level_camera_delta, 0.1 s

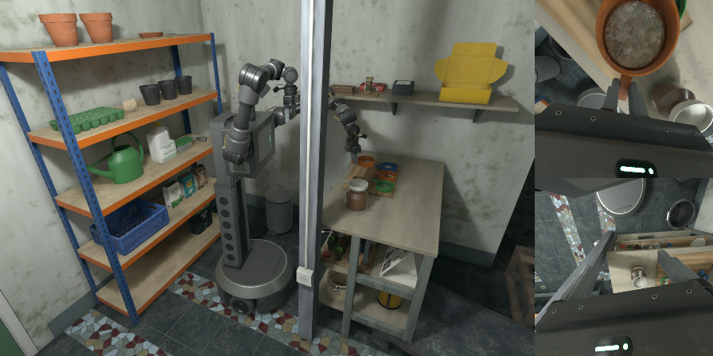R 101 465 1546, 0 100 0, 32 0 95, 110. L 484 783 1656, 17 99 3, 19 0 -98, 17. Base. Camera 969, -2 47 88, 100 4 0

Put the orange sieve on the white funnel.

R500500500 L478491458499520501483 B500500500
